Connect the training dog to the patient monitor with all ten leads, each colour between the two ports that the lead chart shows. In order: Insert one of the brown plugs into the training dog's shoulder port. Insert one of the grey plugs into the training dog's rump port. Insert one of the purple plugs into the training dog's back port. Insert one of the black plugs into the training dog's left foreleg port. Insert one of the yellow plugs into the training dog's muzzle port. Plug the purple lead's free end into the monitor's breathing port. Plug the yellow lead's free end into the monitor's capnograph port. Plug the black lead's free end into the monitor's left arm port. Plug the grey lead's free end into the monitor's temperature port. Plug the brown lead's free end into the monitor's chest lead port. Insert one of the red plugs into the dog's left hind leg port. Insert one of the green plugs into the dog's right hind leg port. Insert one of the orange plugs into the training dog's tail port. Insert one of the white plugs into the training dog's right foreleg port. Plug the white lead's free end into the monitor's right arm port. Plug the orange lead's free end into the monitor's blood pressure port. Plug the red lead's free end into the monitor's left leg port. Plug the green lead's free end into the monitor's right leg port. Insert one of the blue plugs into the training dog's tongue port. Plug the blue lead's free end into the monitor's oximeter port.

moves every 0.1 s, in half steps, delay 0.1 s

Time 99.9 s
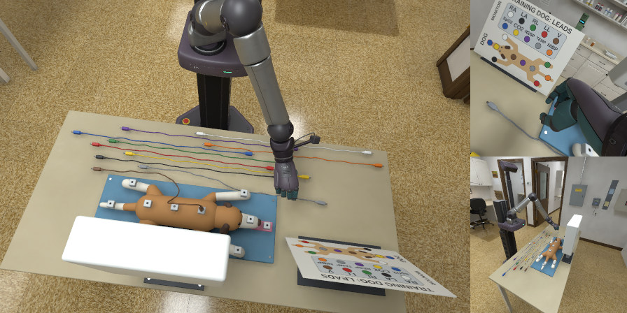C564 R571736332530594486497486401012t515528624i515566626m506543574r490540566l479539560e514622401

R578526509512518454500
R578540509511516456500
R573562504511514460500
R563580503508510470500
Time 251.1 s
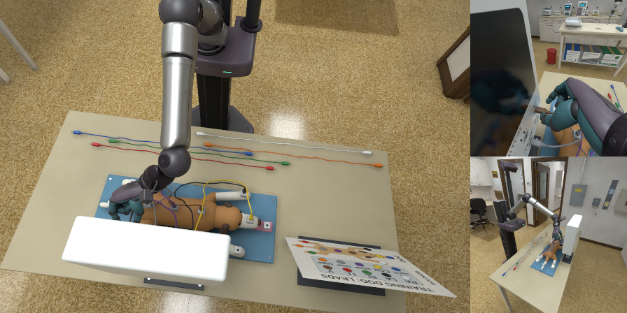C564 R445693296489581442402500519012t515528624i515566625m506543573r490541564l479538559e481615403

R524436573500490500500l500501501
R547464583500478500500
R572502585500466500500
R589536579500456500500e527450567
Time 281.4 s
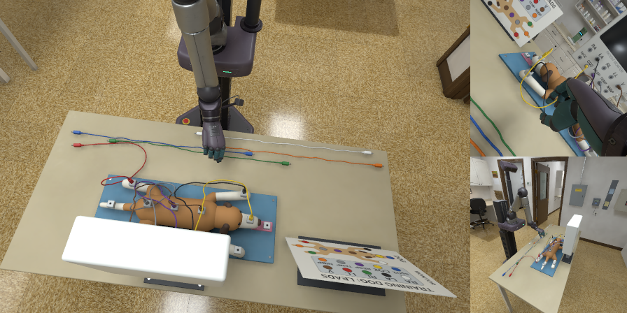C564 R508737367501598480520480404012t515528624i515566625m506544574r490540566l479540559e483606413

R613508519515516453500
R614508517515516453500
R614510517515516453500
R614510517515516453500
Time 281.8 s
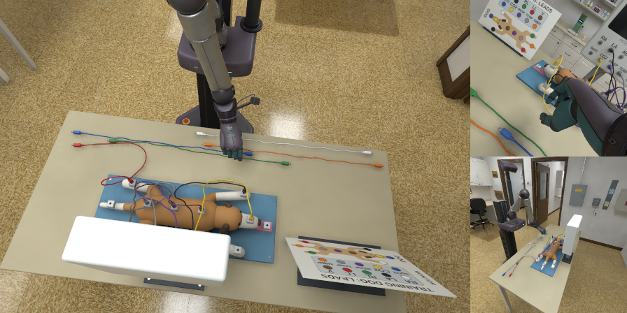C564 R528739370525596487506485401012t515528624i515566625m506544574r490540566l479540559e484611407

R613510519514514455500e498558446
R613510519514516455500
R609524517513514457500
R601550515512514461500
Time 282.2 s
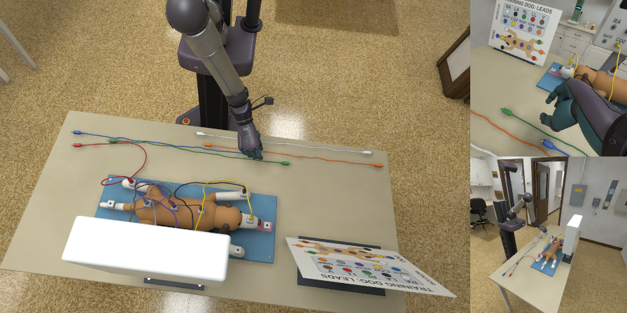C564 R548741373548587492494494400012t515528624i515566625m506544574r490540566l479540559e485622398

R584570510509510471500
R558580507505506482500
R532568504
R514544503
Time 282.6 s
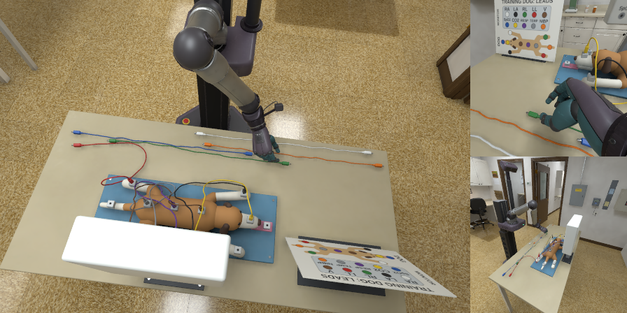C564 R562751374561579493488500401012t515528624i515566625m506544574r490540566l479540559e489640387

R503518502
hold
hold
hold
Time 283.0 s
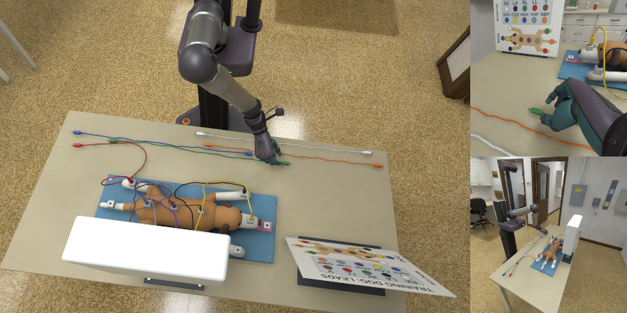C564 R563755374561579493488500401012t515528624i515566625m506544574r490540566l479540559e489643386

hold
R496498503
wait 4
R509514500
R516528500
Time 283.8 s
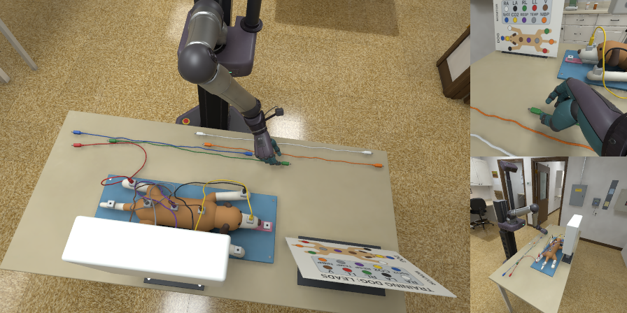C564 R563756374561579493488500401012t515528624i515566625m506544574r490540566l479540559e490643386

R523536499
R522532498
R521528500
R518526501
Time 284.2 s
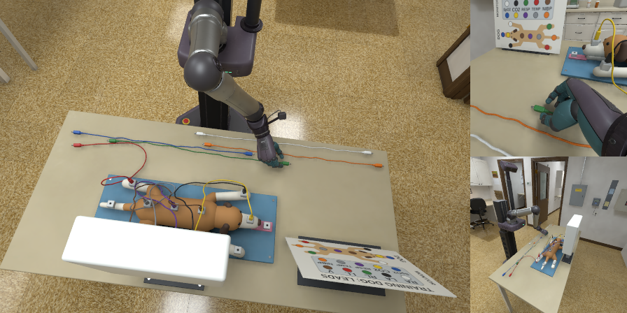C564 R567762374561579493488500401012t515528624i515566625m506544574r490540566l479540559e493649384

hold
R506508501
hold
Ri500499500
Rt500504500i501495499m500500499r500500499l500500499
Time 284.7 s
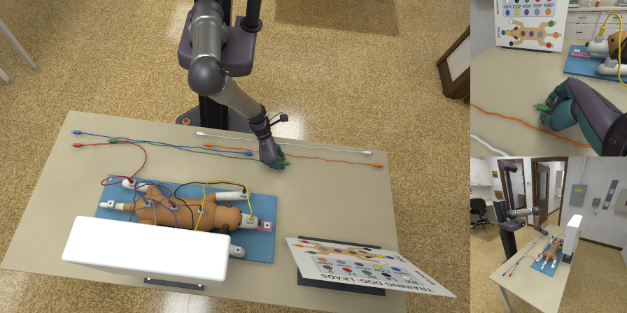C564 R568763373561579493488500401011t516528624i515566625m506544574r490540566l479540559e495652383

Rt500507499i501491498m500500497r500500497l500500497
Rt500512497i501488496
Rt500514496i502487496m500500497r500500497
Rt500513496i502489496m500500497r500500497l501501498
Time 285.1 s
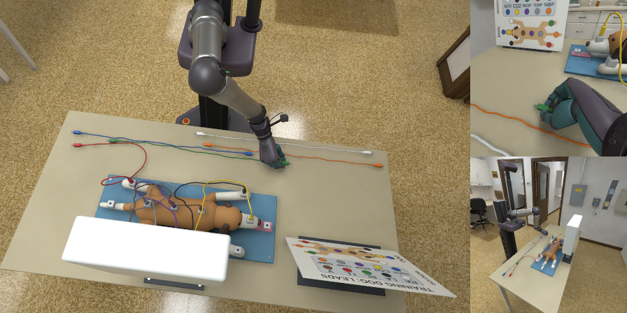C564 R568764373561579493488500401002t517534623i516558623m507544571r490540563l479540557e495652383

Rt499509498i501492498m500500497l501501498
Rt499508498i500493498m500500497r500500497l501501498
Rt499502500i500498500m500500497r500500497l500500498
Rt499504499i501496499m500500497l500500498
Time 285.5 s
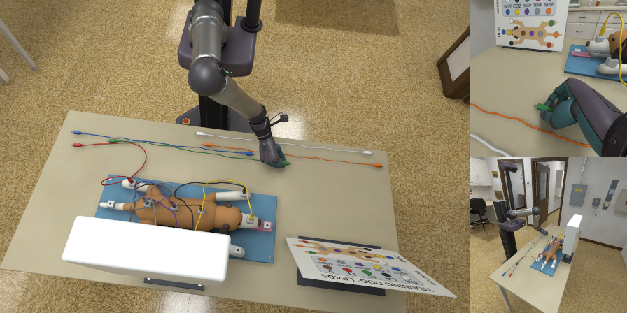C564 R568764373561579493488500401002t517534623i516558624m507544567r490540560l479541554e495652383

Rt499506498i501494498m500500497r500501497l500500498
R499494502t499508497i501492497m500500497l500501498
R499484502t499510497i501491497m500501498
R499466502t500508498i501493498m500501498r499501499l500501499
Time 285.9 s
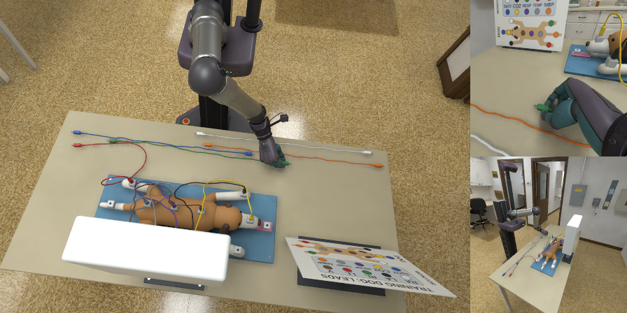C564 R568763373561579493488500401002t516534623i516558624m507544564r490541557l478541552e495651383

R498446503t500502499i500498499
R492420502495496504500r499502499
R482394504489490512500
R470376504481480522500t501505499i501495499m500500501r500501500
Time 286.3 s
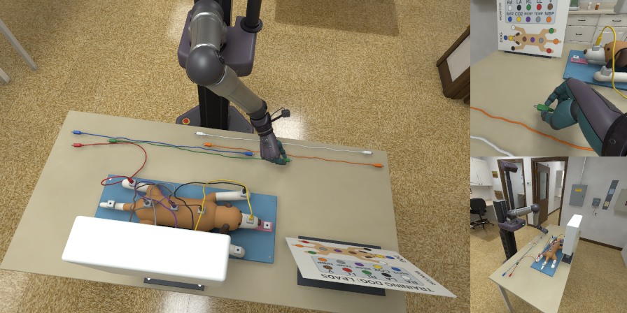C564 R567752373559580492490498401003t516534623i516559624m507545563r490543556l478542551e494639388

R458374506475472529500
R449378506469468535500
R444382506467466539500
R444382506466466541500i501494498
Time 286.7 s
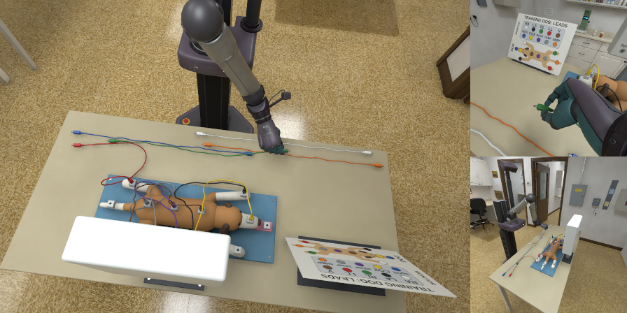C564 R559732374545588487509481402003t516534623i516558624m507545563r490543556l478542551e492614404

R443384507465466542500
R443384507465466542500i500495499
R443386507465464542500
R440388506466464541500
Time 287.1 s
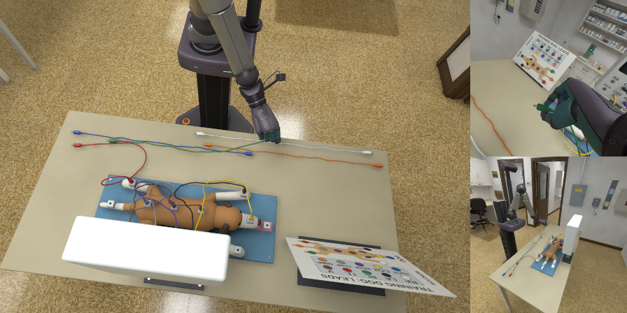C564 R550712374527593476534468412003t516534623i516558625m507545563r490543556l478542551e490595430

R431392501466464541500
R413412488467468539500
R388444467471472536500
R365474450474474531500i501494498
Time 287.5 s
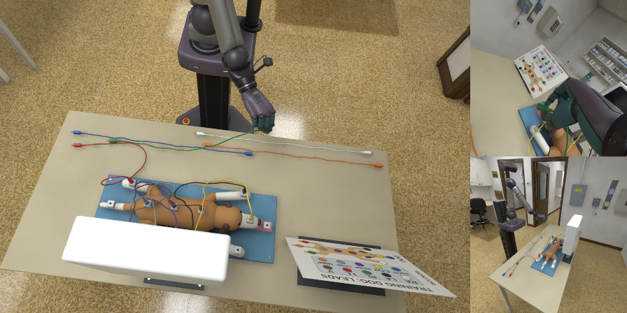C564 R536697372512592462557462427003t516534623i516558625m507545563r490543556l478542551e487588454

R348492436477476529500t500506499i501493498
R339498431478476527500t501508498i502492497
R337502430478476527500t501510497i502490496
R337504430478476527500t501512497i502489496m500500499e423522457
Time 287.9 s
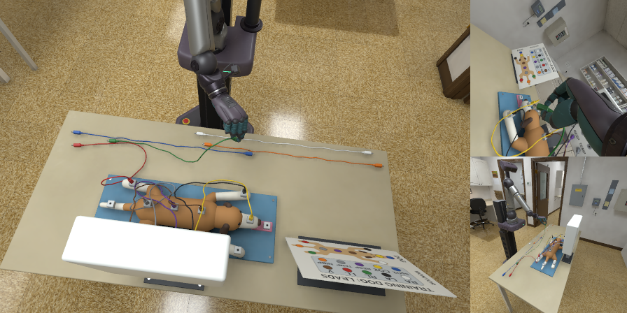C564 R510696359504587451572464441002t517534624i517557624m507545563r490543556l478542551e480589451

R337504430477476529500t501513496i502488496
R336504429477476529500t501515495i502486495r500500499
R336502429477476529500t501514495
R336502429477478529500t501510497i501490496
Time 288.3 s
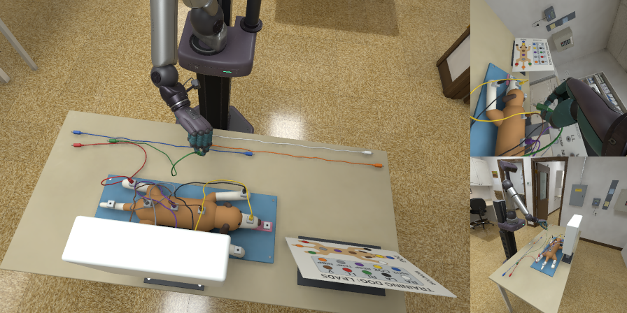C564 R483696347498580440584469456001t517535624i517558625m507545562r490543556l478542551e466594443

R337504430477478529500t501508498i501491497
R337504430477478529500t500504499i500495498
R336504429477478529500
R336504429478478527500m500500501e418568450
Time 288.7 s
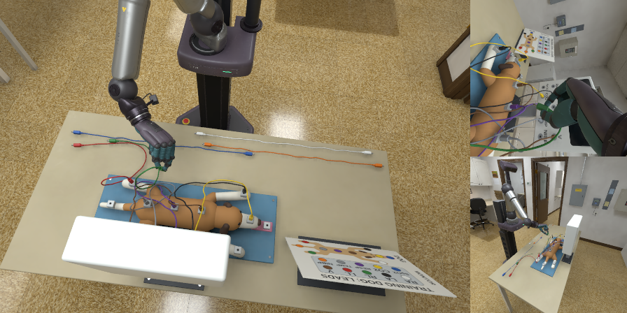C564 R456696334494571430593479471002t517534624i516558625m507545562r490543556l478542551e454602435

R338504429477476526500t500506498r500500501
R346520426479478525500i501494498
R373554423482484520500
R406592418487490516500
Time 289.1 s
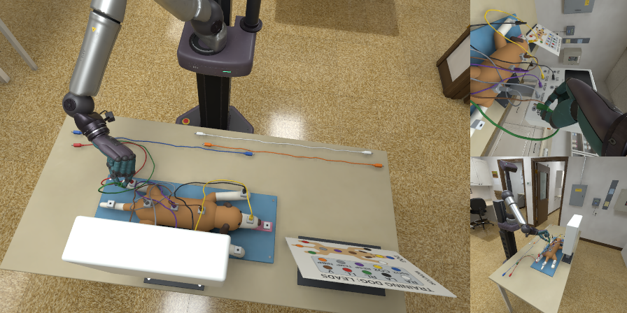C564 R431699321495561421598489485002t517534624i516558624m507545563r490543557l478542551e441616425

R440626419t500508498i501492498
R463644422t500509497i501490497r500500499e456646423
R480652434t501511496i502489496e467646431
R487644449t500513496i502487495e475638445
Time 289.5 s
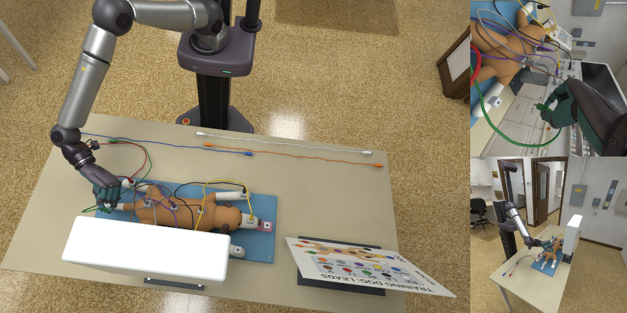C564 R422722308495559419599493488002t517534624i516558625m507545563r490542556l478542551e433639412

R496622470t501514496i503486495m500500499r500501500
R501592487t501515495i503485494
R502552497t501513496i502487495
Rt500508498i500492497r500500499
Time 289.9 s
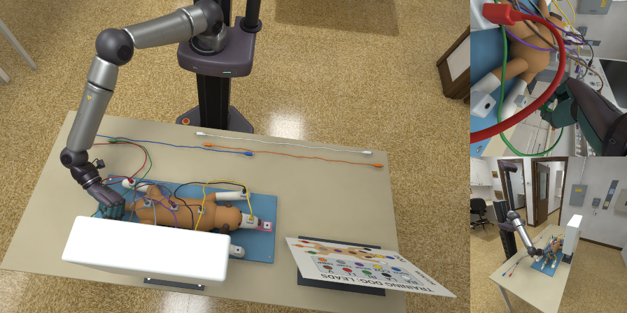C564 R421739304494558419599493488001t517535624i516557625m507545562r490543556l478542551e431654407

R502506501500500500500t500505499i500494498
Rm500500501
Rr500500501
Rt500507498
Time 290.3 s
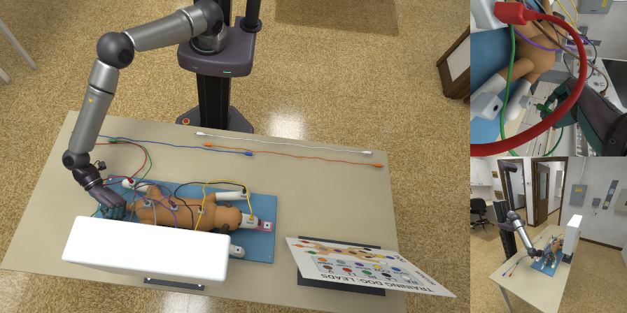C564 R421740304494559419599493488003t517533624i516557625m507545563r490543556l478542551e431655407

R503504502
R504512505
R506516506
R504514505
R503512504
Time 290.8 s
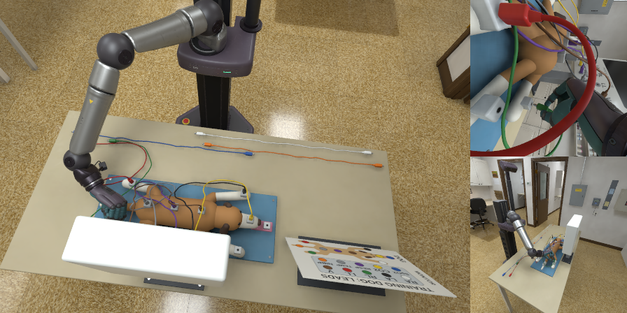C564 R421742304495559419599493488002t517534624i516558625m507545563r490543557l478542551e431656407

R502512501
hold
Rt501507498
R501504503t502509497i501491497
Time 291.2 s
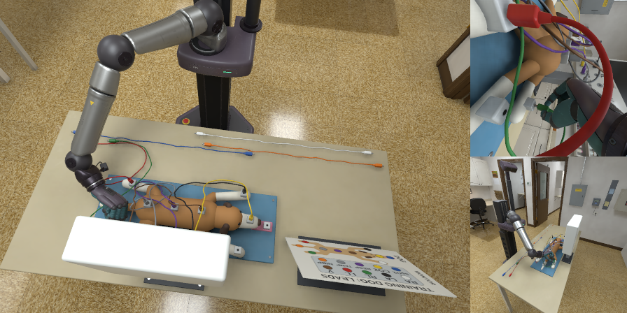C564 R421743304494558419599493488002t515534624i516558625m507545563r490543557l478542551e431658407

Rt503511497i502490497r499500499
Rt502512496i502488496
Rt502513496i502486495
Rt503515495i503484494
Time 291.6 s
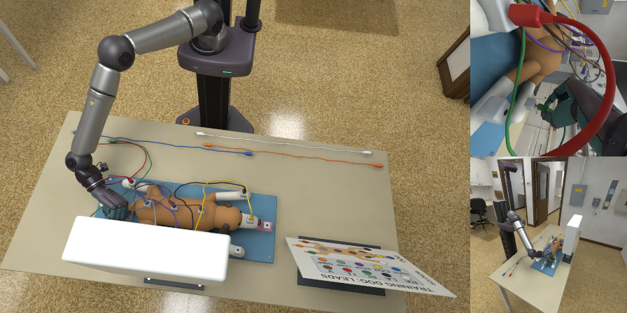C564 R421743304494558419599493488001t516535624i516558625m507545563r490543556l478542551e431658407

Rt503521492i504478490
Rt505532485i507469483
R501504503t505532484i506468482
R498508503t505533484i506468482
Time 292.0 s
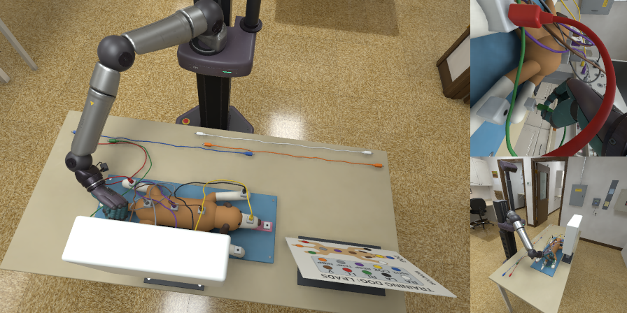C564 R421743304495558419599493488000t516536624i516557625m507545563r489543556l478542551e431658406

R496512503
R492516502t505532484m500500499
R489520503
R489520503
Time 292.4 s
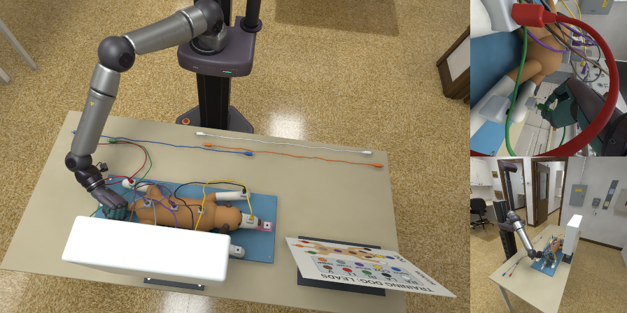C564 R421744304495558419599492488000t516536623i516558625m507545563r489543556l478542551e431659406

R493522505
R497522505
R501522503t504532484
R505522503
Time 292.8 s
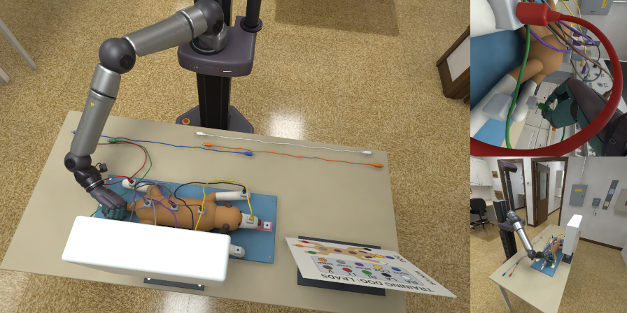C564 R420744304495557418599492488000t515537623i516558625m507545562r489543556l478542551e430660406

R506522501
hold
hold
hold
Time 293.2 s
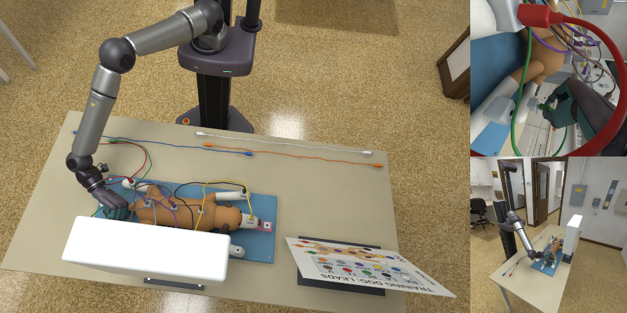C564 R421745304495558418599492488000t513537623i516558625m507545562r489543556l478542551e431660406

hold
hold
R499504502
R501500503
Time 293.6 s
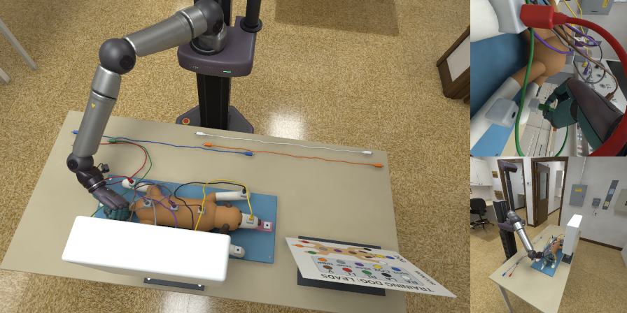C564 R421746304495558419599492488000t513537623i516558625m507545562r489543556l478542551e431660406

R502496501
R502492501
R503492502
Rt505529486i506470484
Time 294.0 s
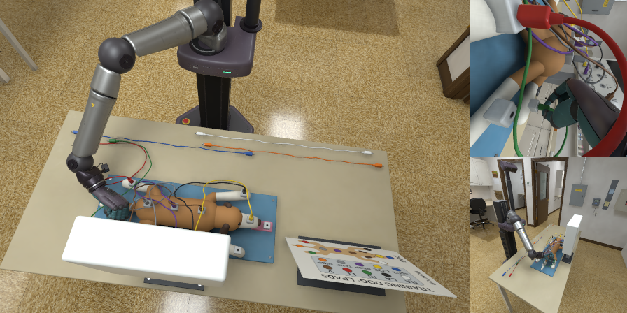C564 R422745304495559419599493488000t514537623i516558625m507545562r489543556l478542551e431659406

Rt504524490i505475489
R502494501t504527487i505472486
Rt505531485i506469484
Rt506532484i507467482
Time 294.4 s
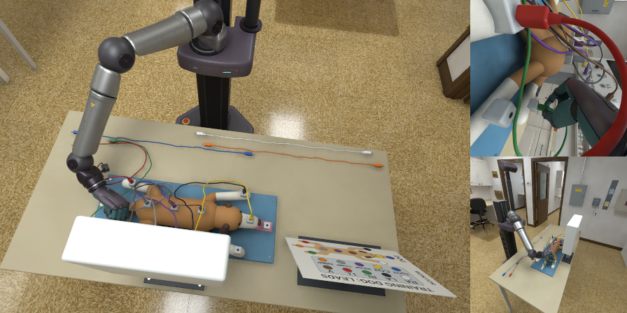C564 R422745304494559419599493488000t514537623i517558625m507545562r489543556l478542551e431659406

Rt502517494i502482493
Rt499500500i499500500
Rt500498500i500502500
Rt500496500i500504500
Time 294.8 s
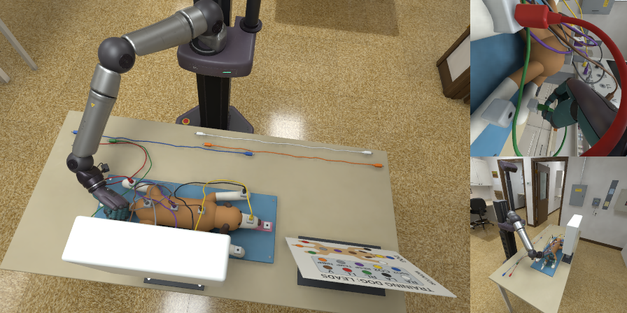C564 R422745304494559419599493488003t514535624i516560626m507545562r489543556l478542551e431658406

Rt500493500i500506500m500500502r500499502l500499501
Ri499506500m500499507r500498504l500500503
Ri500503500m499499505r500499503l500499504
Rt501499501i500501500m499499507r500499506l501497504
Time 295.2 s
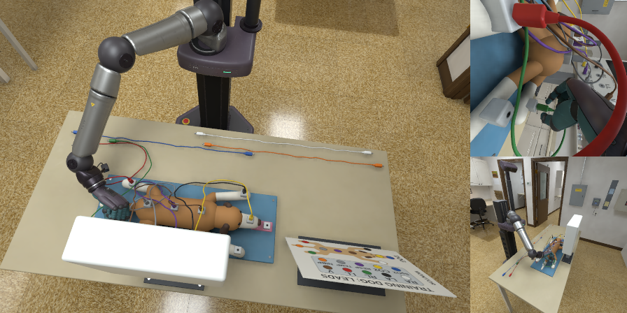C564 R422745304494558419599493488012t514528624i515566625m507544567r490541559l478541554e431658406

R502494513m499500505l501498505
R505486528m500500505r500499505
R506476542r500500502e484458528
R508470552m500500502r500500502l500500502
